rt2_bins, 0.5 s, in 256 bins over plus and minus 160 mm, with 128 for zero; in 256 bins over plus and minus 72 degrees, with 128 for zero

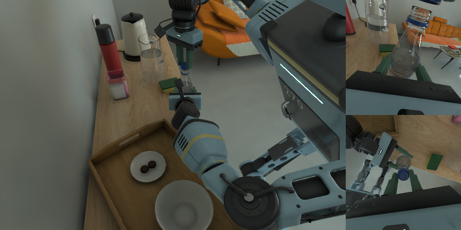R 406 -254 235, 0 0 -100, 54 -84 0, 30. L 405 -263 110, -21 -94 -25, -98 22 0, 59. Camera 548 367 615, -10 -71 -70, -98 19 -5

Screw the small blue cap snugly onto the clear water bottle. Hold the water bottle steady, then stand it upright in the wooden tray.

0 128 128 117 128 128 128 255 128 128 128 128 128 128 140
